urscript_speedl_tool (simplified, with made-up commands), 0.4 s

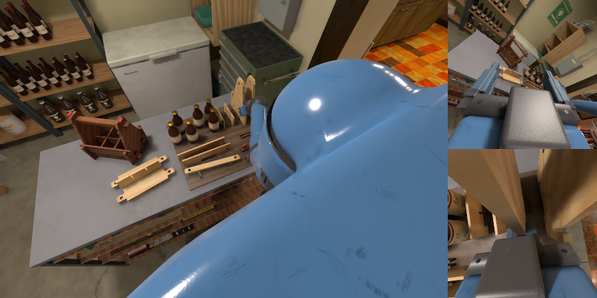R 109 790 756, -24 80 55, 91 0 41, 16. L -442 434 -121, -27 13 95, 79 -53 30, 94. Base. Camera 878, 0 84 54, 100 0 0

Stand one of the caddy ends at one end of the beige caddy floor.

right: speedl(in_tool([0.025, 0.002, -0.036, 0.00, 0.00, 0.00]), a=5)
right: rq_move(255)
left: speedl(in_tool([0.000, 0.000, 0.000, 0.00, 0.00, 0.00]), a=5)
left: rq_move(0)
set_base([0.000, 0.000, 0.000])
